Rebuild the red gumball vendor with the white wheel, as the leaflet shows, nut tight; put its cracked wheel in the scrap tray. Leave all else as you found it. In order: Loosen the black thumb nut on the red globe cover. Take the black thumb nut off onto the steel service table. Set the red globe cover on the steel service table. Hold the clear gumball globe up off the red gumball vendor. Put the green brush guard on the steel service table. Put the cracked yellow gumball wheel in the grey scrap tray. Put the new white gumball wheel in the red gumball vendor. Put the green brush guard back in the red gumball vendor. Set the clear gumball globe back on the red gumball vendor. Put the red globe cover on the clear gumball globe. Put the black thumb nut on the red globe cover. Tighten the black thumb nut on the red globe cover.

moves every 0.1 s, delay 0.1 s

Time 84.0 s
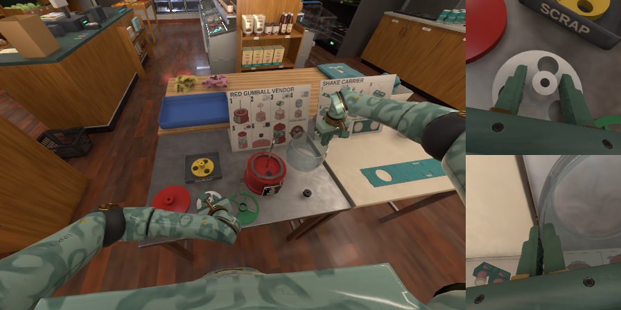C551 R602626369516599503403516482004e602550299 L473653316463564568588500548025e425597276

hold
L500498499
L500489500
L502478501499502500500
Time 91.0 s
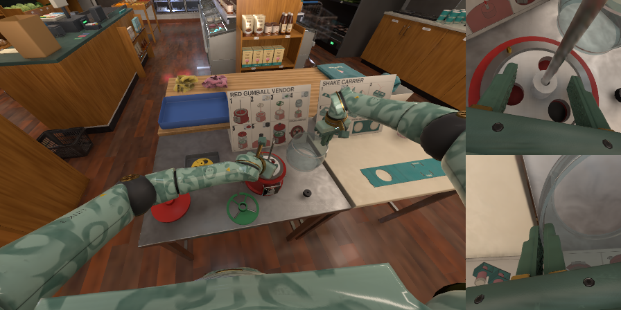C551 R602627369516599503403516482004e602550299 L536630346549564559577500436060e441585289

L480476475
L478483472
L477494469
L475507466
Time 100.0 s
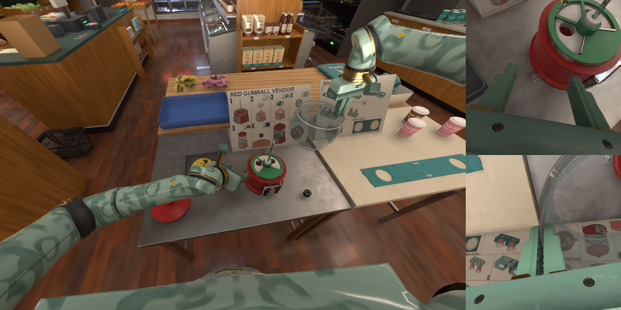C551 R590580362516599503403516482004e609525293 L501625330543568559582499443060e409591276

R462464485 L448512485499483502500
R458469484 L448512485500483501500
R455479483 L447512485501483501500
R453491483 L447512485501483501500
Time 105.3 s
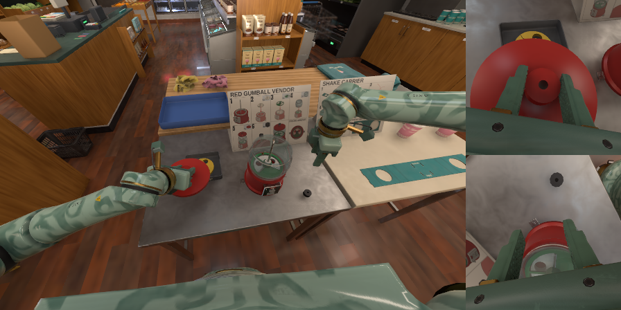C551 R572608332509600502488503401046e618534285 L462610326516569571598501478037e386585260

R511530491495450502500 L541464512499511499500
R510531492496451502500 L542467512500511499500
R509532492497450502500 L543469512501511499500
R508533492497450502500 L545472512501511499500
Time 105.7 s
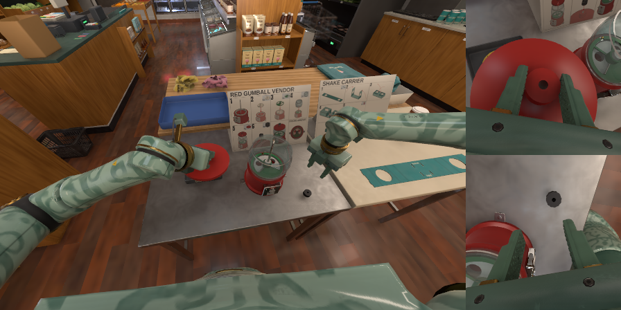C551 R577622328505600501560498420046e621538282 L480595332528570566592500462037e398582276

R507535493498450502500 L547475513501511499500
R506538493498450503500 L548479513501511499500
R505537493498456502500 L550483513502511498500
R503532494499466502500 L551487514502510498500e539495516
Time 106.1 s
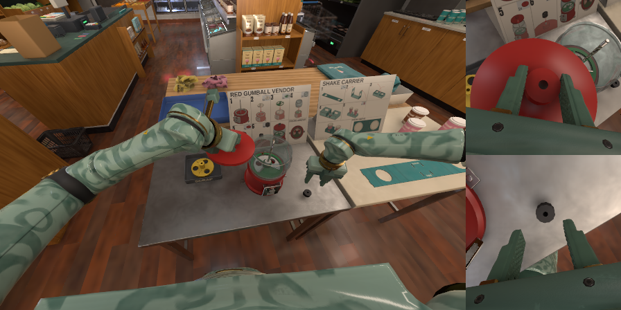C551 R580638325501600500599499483046e621543282 L501585338539569561585500447037e413576289

R501521496500478502500 L551491514503509498500
R501509497501491501500 L551495514503508498500
R500501499501498500500 L549498513503507498500
L545502512502506498500
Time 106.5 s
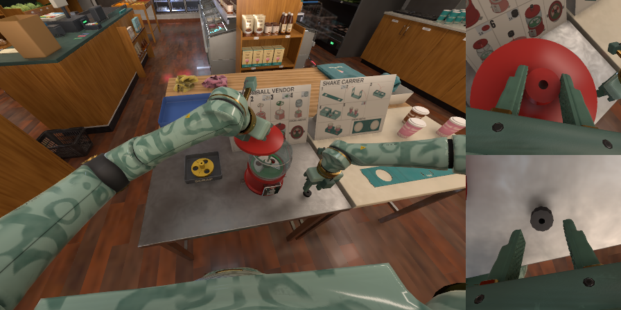C551 R580646324500600500599500510046e620547283 L524582344548566557577500436037e431573295

L534506509502504498500
L518510505501502499500
L505510501
L500505500
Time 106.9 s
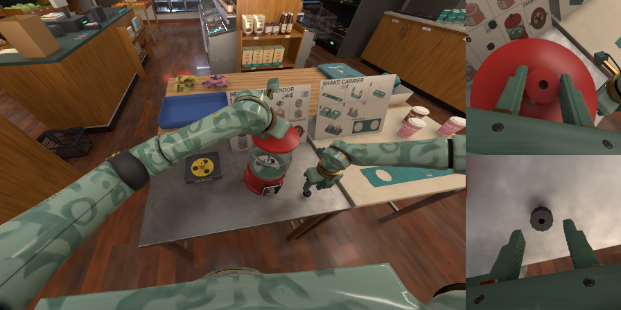C551 R580646324500600500599500510046e620547283 L537585347552565556573500432037e442572296

L499501500501500500500
hold
hold
R500515500 L500504499
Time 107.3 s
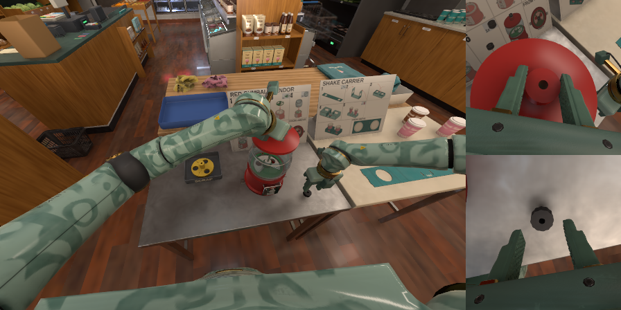C551 R580646324500600500599500510046e620547283 L537586347552564556573500432037e442572296

R499530500e488514511 L500509499
R499529499 L500511500e500509495
R499520500 L499510500
R500510499
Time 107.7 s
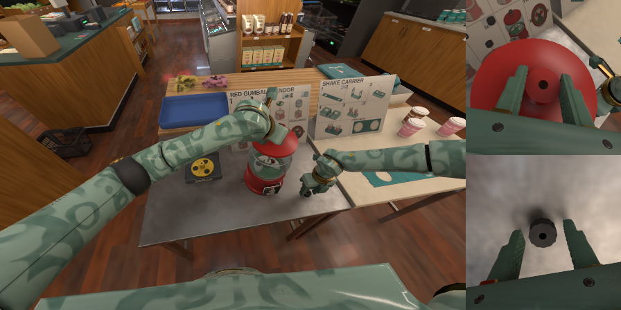C551 R580657324500600500599500510046e616551286 L537590347552564556573500431037e442575295

R500502499 L500501498
hold
hold
L500512500
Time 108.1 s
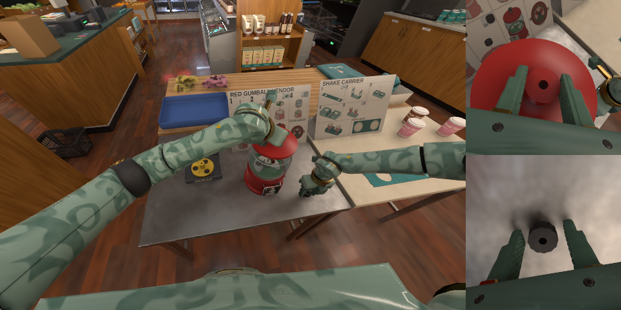C551 R580658324500600500599500510046e615553287 L537591347552564556573500432037e442576294

L500524499
L499523499
L499517499
L499508499
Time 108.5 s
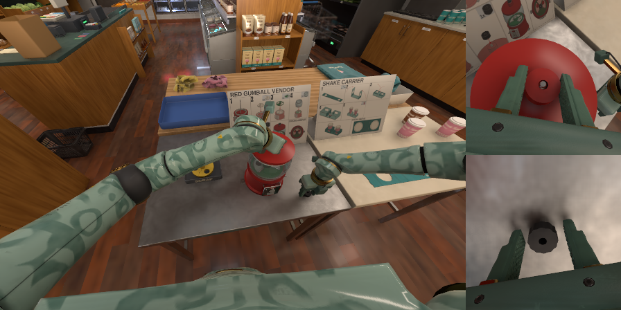C551 R580658324500600500599500510046e615553287 L537600347552564556573501431037e442579292

hold
hold
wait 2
R500500500500500500460 L500499500500500500523
R500499500500500500460
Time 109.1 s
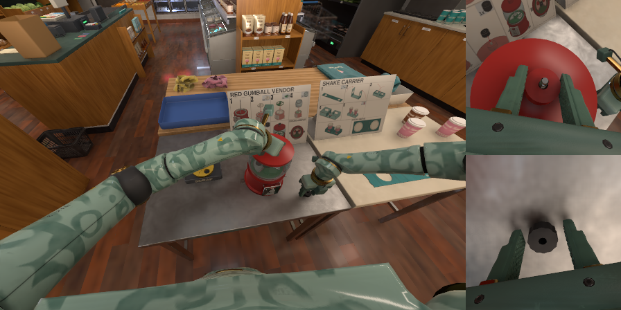C551 R580658324500600500599500510046e615553287 L537601347552564556573500431037e441580292

R500499499500500500460
hold
R500497500 L498498498
R500484500 L493488493
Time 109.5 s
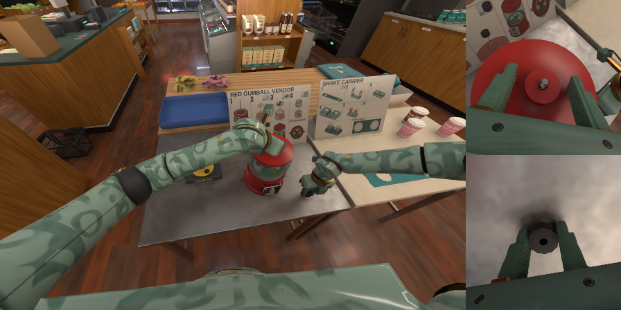C551 R580658324500600500599500510030e615553287 L537601347552564556573500431060e442580292

R499469500 L488477487
R498456500500499500500 L484472485
R498449500 L480471488499498500500e486494503
R496447501499498499500 L471473499499495500500e482493503
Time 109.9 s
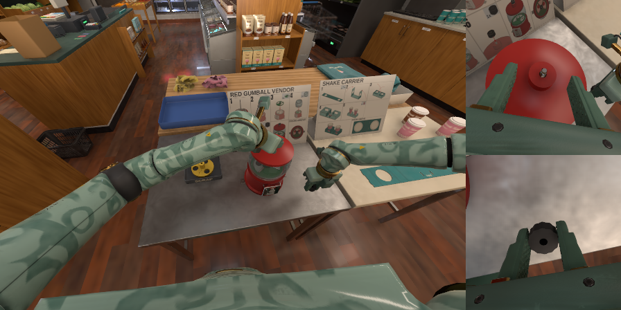C551 R580643325500600501599500511030e619546284 L531592342552564556573500432060e437578293

R494446503499498499500 L461475510499493501500e477490504
R490447505499498500500 L456480519499492501500
R486448507499498500500 L455485526499490501500
R480451509499498500500 L456490531500489501500
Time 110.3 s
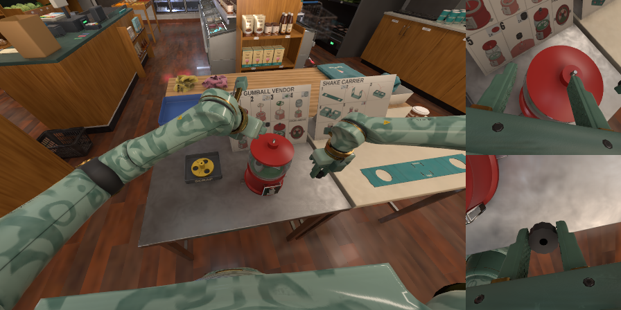C551 R576620326500600500599500514030e623536280 L514582348545565561580500440060e427575294

R475453511500497500500 L458494533500489500500
R472455513 L458496534500489500500
R470457514499498499500 L458497535501489500500
R467459515499498500500 L460497535501490500500
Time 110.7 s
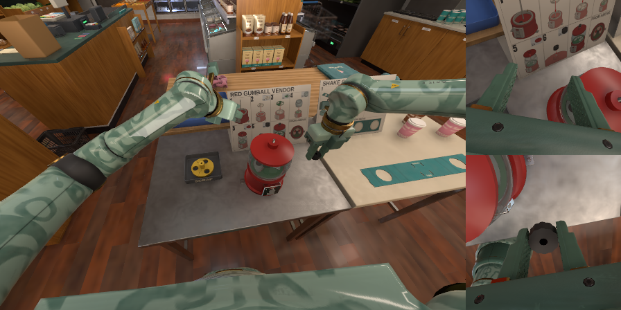C551 R565599331500600500598500517030e619527284 L496579362534565567589500455060e418571294

R464463516500498500500 L462498533501491500500
R460474518500498500500e466482524 L468498527501494500500e493498498
R456485520500498500500 L477498519501496500500
R457501519501498500500 L488499510
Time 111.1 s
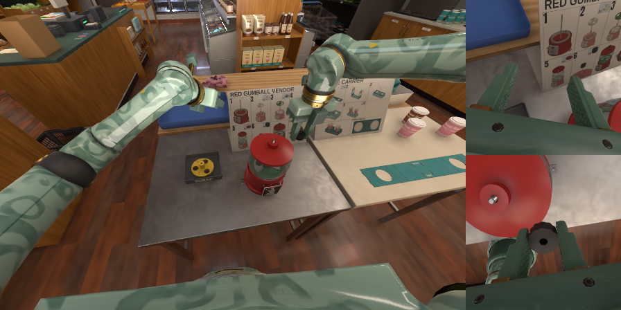C551 R549586339500600499598500521030e606518293 L481579376527565571594500465060e414569294

R463513517 L496499503
R478518510501499501500
R491516504 L501499499
R498509500
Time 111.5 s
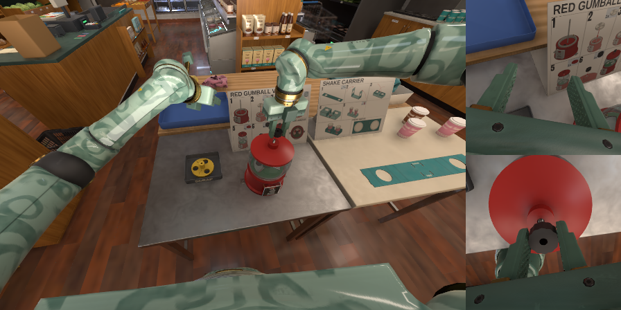C551 R536591345500600500597500523030e592520303 L479579377526564572594500466060e413568293

hold
hold
hold
R500501500500494500500
R500501499500488500500
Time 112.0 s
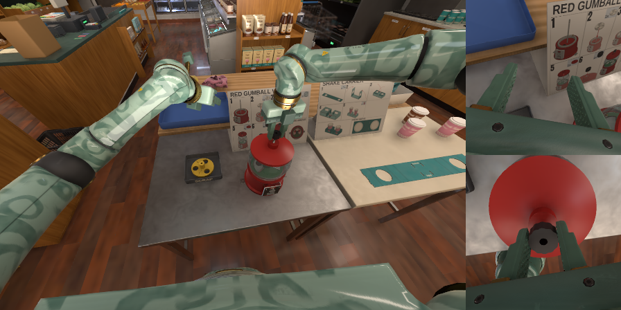C551 R535592345500600500597500523030e592521303 L479578378526564572594500466060e413568293

R499501499500487500500
R499501499500489500500
R500504499500494500500
R500506499500498500500
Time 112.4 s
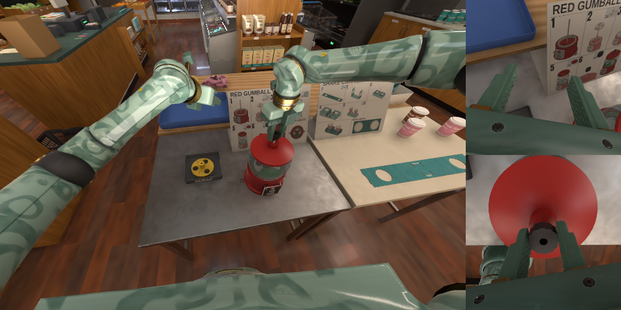C551 R535593345500600500592500539030e592521303 L479578377526564572594500466060e413568293

R500507499
R500507499
hold
R500501500
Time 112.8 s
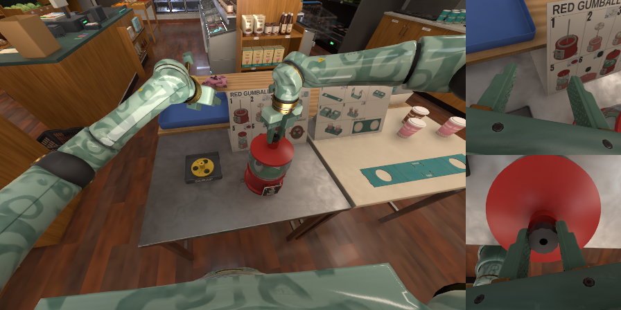C551 R535596345500600500591500541030e591523304 L479578377526564572594500466060e413568293

hold
hold
R500501500500524500500
R500501501501548500500
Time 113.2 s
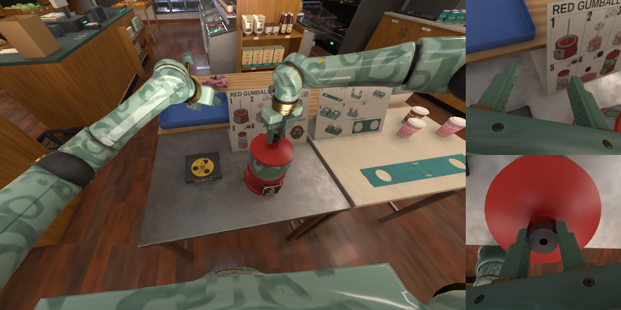C551 R535596345500600500593500537030e591523304 L479578378526564572594500466060e413568294

R500501501501557500500
R501501501501558500500
R501501502501557500500
R501501502501557500500
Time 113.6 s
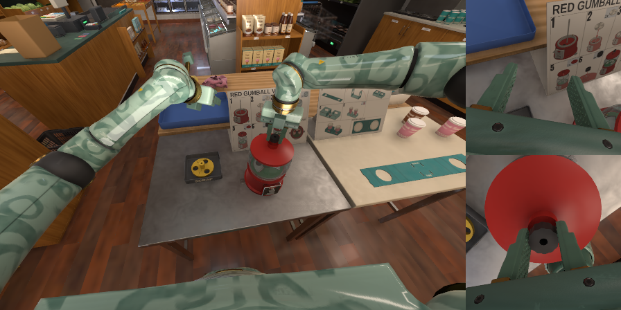C551 R536596345500600499589500455030e592525304 L479578378526564572594500466060e413568294

R501501502501557500500
R502501502501557499500
R502501502501557499500
R503501502501558499500
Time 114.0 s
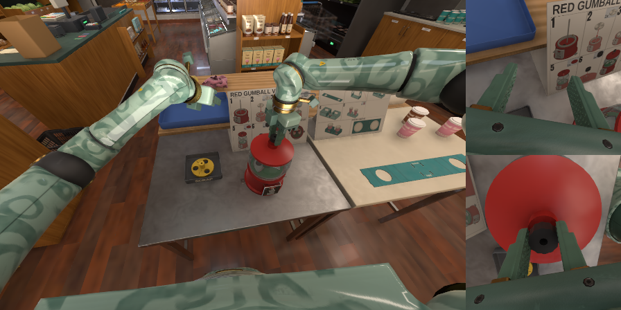C551 R536596345499600499524499403030e593528304 L479578378526564572594500466060e413568294

R503501502501558499500
R503501502501558499500
R503501501501558499500
R503501501501557499500
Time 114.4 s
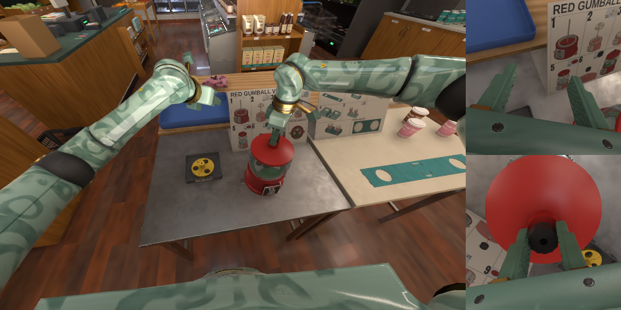C551 R536596345499600499441499419030e594531304 L479578378526564572594500466060e413568294

R504501501501557499500
R504501501501558499500
R504501501501559499500
R504501500501558499500
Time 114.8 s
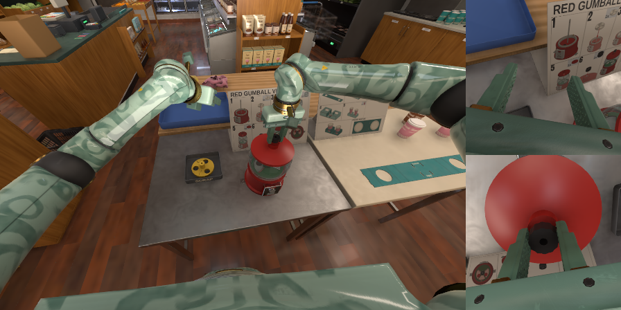C551 R536596345499600499400499492030e596534304 L479578378526564572594500466060e414568294

R503501500501558498500
R503501500500558499500
R503501500500558499500
R503501499500558499500
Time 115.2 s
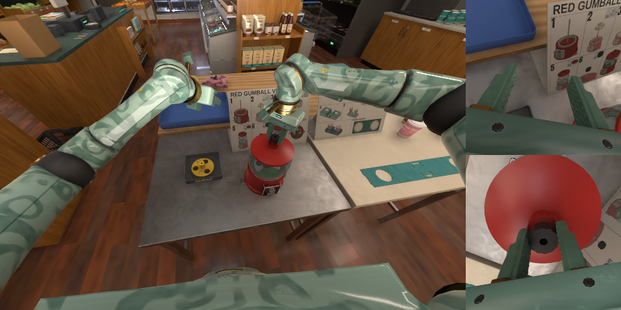C551 R536597345499600500429499571030e596538304 L479578377526564572594500466060e414568294

R503501499500558499500
R503501500500557499500e498506501
R502501500500558500500
R502501500500558500500
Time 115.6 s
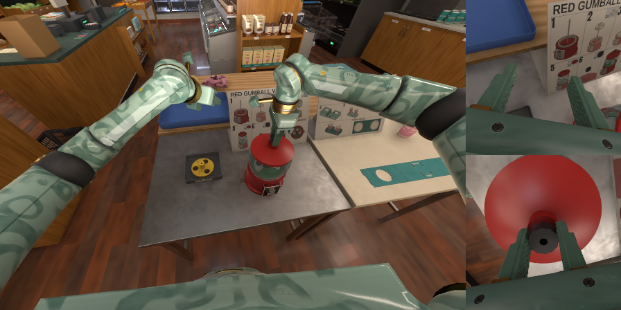C551 R536597345500600500507500600030e596542304 L479578377526564572594500466060e413568294

R502501500500558500500
R502501500500556500500
R502501501500550500500e498516499
R501500501501542500500
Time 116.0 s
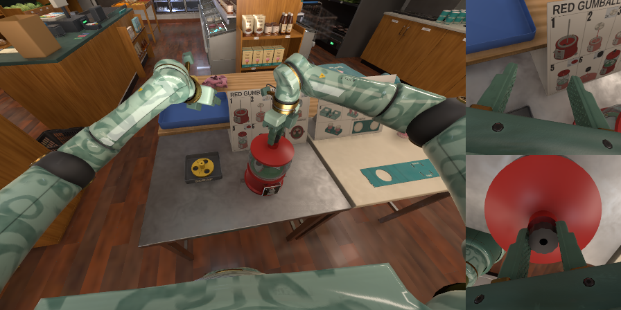C551 R536597345500600500579500561030e595546304 L479578377526564572594500466060e413568294

R501500501501537500500
R501500501500524500500
hold
R501501501501502501500
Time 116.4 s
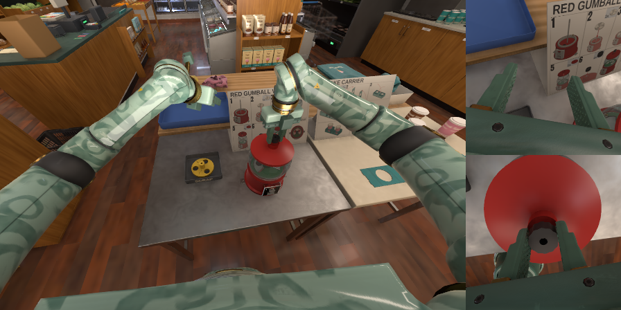C551 R536597345500600499598500522030e591561303 L479578378526564572594500466060e413568294

hold
hold
R501501501500500500516
hold
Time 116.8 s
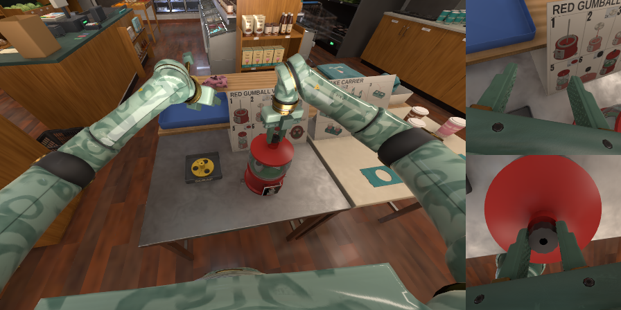C551 R536597345500600500598500522030e591562303 L479578378526564572594500466060e413568294

hold
hold
R500498499501496500500
R500499499500476500500
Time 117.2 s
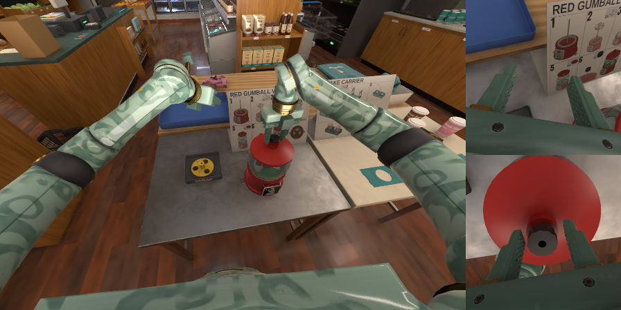C551 R536597345500600500597500522046e591562302 L479578378526564572594500466060e413568293

R500499500500454500500
R501499500500445500500e507481502
R501499499500444500500e508476502
R501499499499443500500
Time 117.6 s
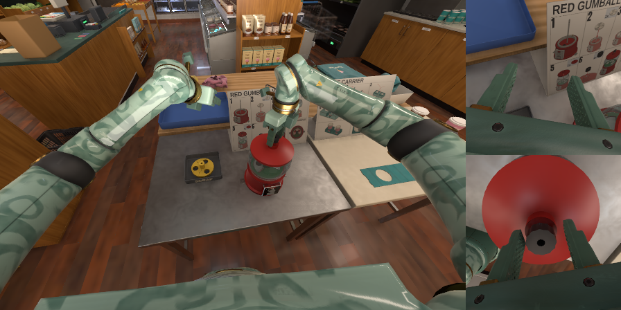C551 R536597345500600500562500578046e593557303 L479579378526564572594500466060e413568293

R501499499499444500500
R500499499500443500500
R500499499500444500500
R500499499500444500500
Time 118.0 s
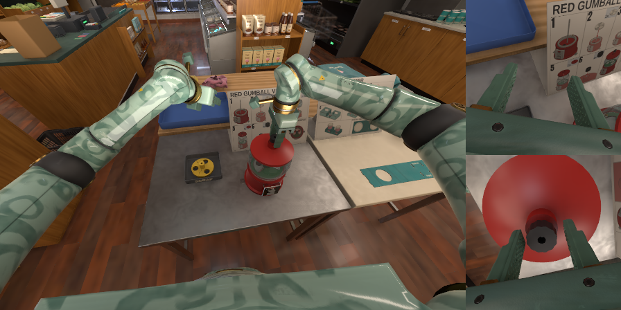C551 R536597345500600500480500598046e595549303 L479579378526564572594500466060e413568293

R500499500500444500500
R500499500500443500500
R500499500499443500500
R500499499499444500500
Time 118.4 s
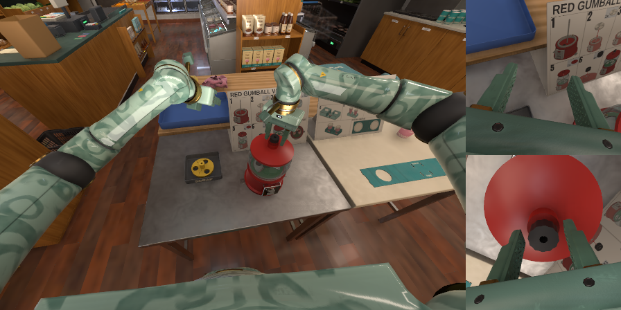C551 R536597345500600500413500549046e595544304 L479579378526564572594500466060e413568293

R500499499500444500500
R500499500500443500500
R500499500500443500500
R500499499500443500500
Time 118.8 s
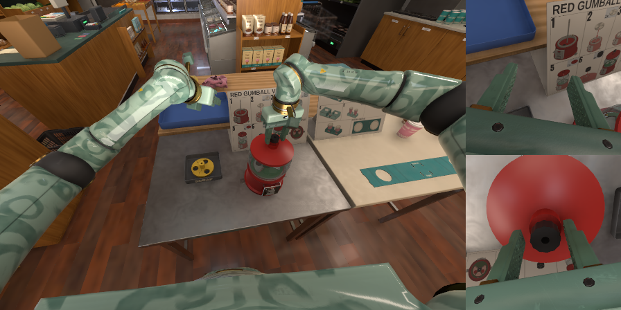C551 R536597345500600500406500465046e595539304 L479579378526564572594500466060e413568293

R500499499500443500500
R500499499499443500500
R500499500499444500500
R500499500500444500500
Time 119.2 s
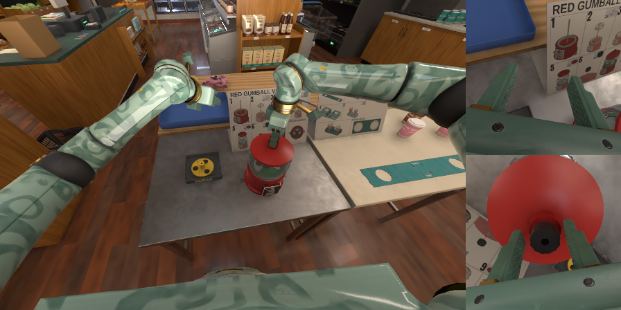C551 R536597345500600500466500406046e595534304 L479579378526564572594500466060e413568293

R499499499500443500500
R500499499499444500500
R500499500499444500500
R500499500500443500500
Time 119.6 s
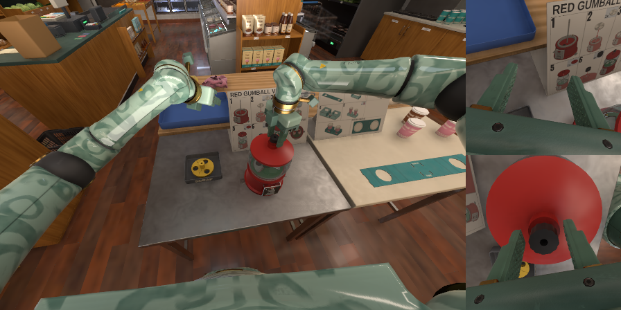C551 R536597345500600500549500413046e594531304 L479579378526564572594500466060e413568293

R500499499500443500500
R500499499499444500500
R500499499499444500500
R500500500500444500500
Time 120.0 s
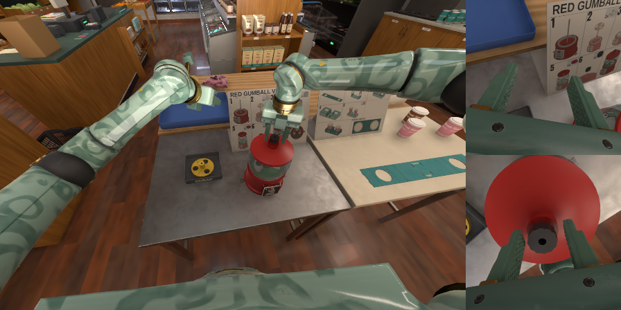C551 R536596345500600500598500481046e593527304 L479579378526564572594500466060e413568293

R500499499500448500500
R500499499500467499500
R500500500500489499500
hold
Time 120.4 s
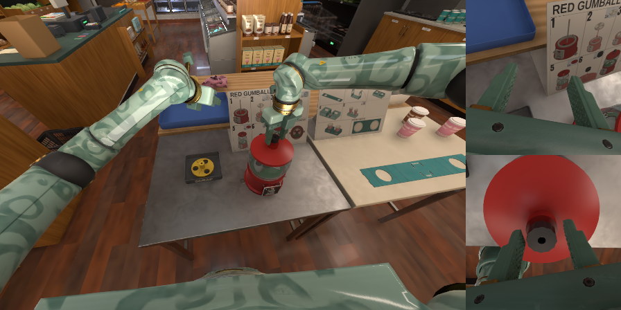C551 R536596345500600500591500541046e593525304 L479579378526564572594500466060e413568293

hold
R500499499500500500460
R500499499500500500460
R500499499500500500460
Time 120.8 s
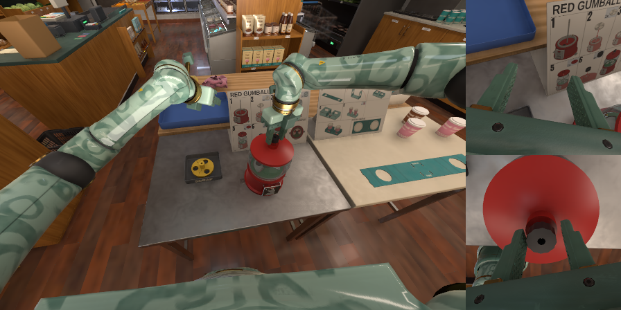C551 R535597345500600500591500541031e592525304 L479579378526564572594500466060e413568293

hold
R501499500500504500500
R501499500500524500500
R501499500501546500500e503508500
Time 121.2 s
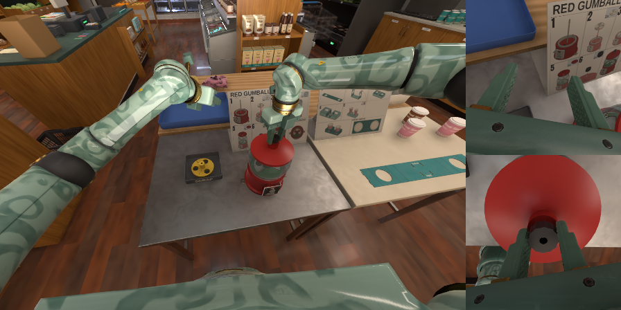C551 R536597345500600500594500535031e593525304 L479579378526564572594500466060e413568293

R501499500501555500500
R501499501501557500500
R502499501501557500500
R502499501501558500500
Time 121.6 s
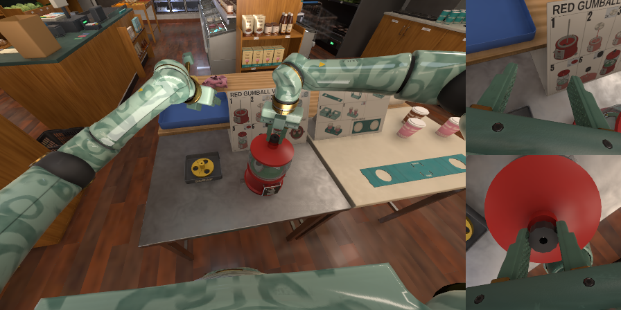C551 R536597345500600499589500455031e593529304 L479579378526564572594500466060e413568294

R502499501501558500500
R502499501501557500500
R502499501501557499500
R502499501502558499500
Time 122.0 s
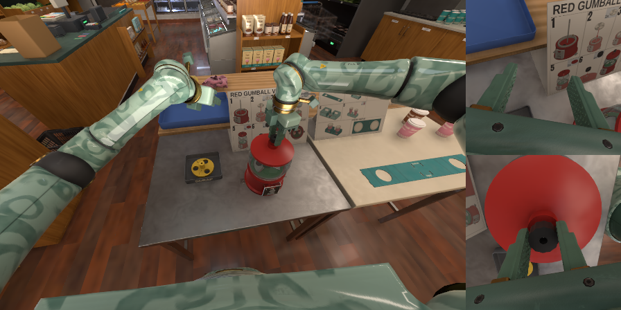C551 R536597345499600499523499403031e594532304 L479579378526564572594500466060e413568294

R502499501502557499500
R502499501501557499500
R502499501501557499500
R502499501501557499500
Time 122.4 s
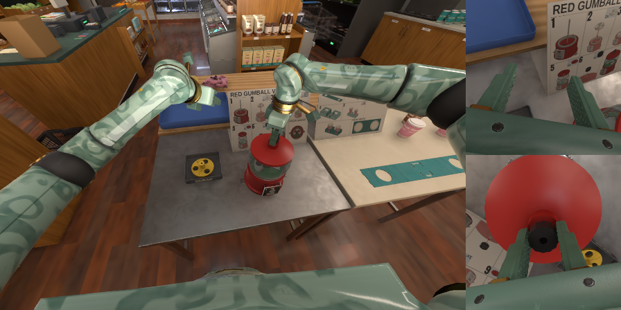C551 R536597345499600499441499419031e595535304 L479579378526564572594500466060e413568294

R502499501501557499500
R502499501501557499500
R502499501501557499500
R502499501501557499500
